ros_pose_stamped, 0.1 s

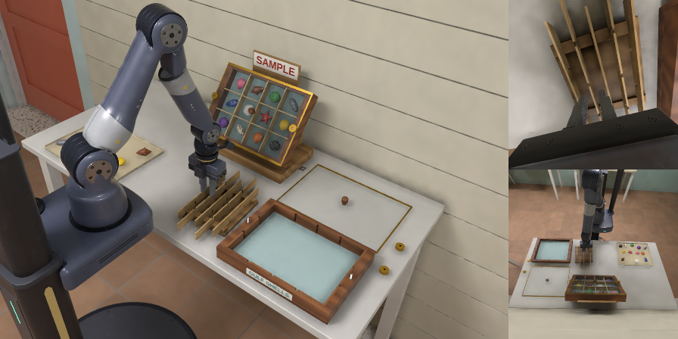R 383 -94 875, 0 0 -100, 7 -100 0, 24. Base. Camera -460 -880 1840, 64 47 -61, 61 -79 3
pose: {position: {x: 0.3827, y: -0.0943, z: 0.8752}, orientation: {x: 0.999, y: 0.036, z: 0.001, w: 0.002}}
gripper: {position: 0.0239}
base: {forward: 0.0000, left: 0.0000, turn_left: 0.000}

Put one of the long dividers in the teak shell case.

pose: {position: {x: 0.3967, y: -0.0900, z: 0.8453}, orientation: {x: 0.999, y: 0.032, z: 0.003, w: -0.003}}
gripper: {position: 0.0159}
base: {forward: 0.0001, left: 0.0000, turn_left: 0.000}
